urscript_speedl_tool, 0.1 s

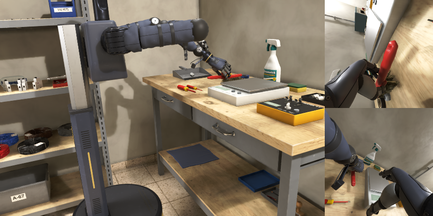R 175 129 1410, 34 94 2, 94 -34 3, 96, tips 15 -12 123, 21 106 124, 4 106 125, -13 107 122, -28 104 102. L 361 289 1542, 51 78 36, -55 -2 84, 30, tips 16 -24 124, 23 -69 126, 5 -68 125, -12 -59 121, -28 -64 109. Camera 1254, -2 29 96, 100 6 0

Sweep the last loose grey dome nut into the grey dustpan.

speedl(in_tool([0.000, 0.000, 0.000, 0.00, 0.00, 0.00]), a=5) # right
rq_move(0) # right
set_thumb([0.000, 0.000, 0.000]) # right
set_index([0.000, 0.000, 0.000]) # right
set_middle([0.000, 0.000, 0.000]) # right
set_ring([0.000, 0.000, 0.000]) # right
set_little([0.000, 0.000, 0.000]) # right
speedl(in_tool([0.009, 0.090, 0.010, -0.36, 0.05, 0.39]), a=5) # left
rq_move(215) # left
set_thumb([0.000, 0.000, 0.000]) # left
set_index([0.000, 0.000, 0.000]) # left
set_middle([0.000, 0.000, 0.000]) # left
set_ring([0.000, -0.014, 0.000]) # left
set_little([0.000, 0.000, 0.000]) # left
